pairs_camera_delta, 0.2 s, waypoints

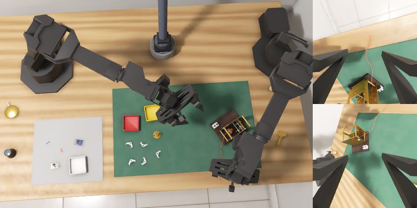R 122 36 948, 65 35 67, -70 61 36, 66. L 245 238 981, 3 27 96, -97 -23 9, 66. Camera 1071, 0 -27 -96

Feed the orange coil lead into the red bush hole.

R: rotation rx=+0.1 ry=+0.0 rz=+0.1 | L: rotation rx=+0.0 ry=+0.1 rz=+0.0 grip=-10
